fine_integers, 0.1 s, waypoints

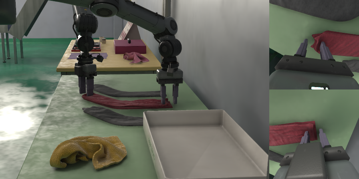R 639 -232 821, 0 0 -100, 98 -21 0, 36. L 364 9 821, 0 0 -100, 35 -94 0, 44. Base. Camera -27 -1698 1260, 33 91 -24, 94 -34 0
63947,-23208,82060,24410,19775,-6,3607,36425,912,82140,-30901,-5574,-59,4432,0,0,0

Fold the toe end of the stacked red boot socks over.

63005,-22873,84060,24409,19766,3,5808,36760,1854,84140,-30883,-5602,-33,4432,-1,-1,0
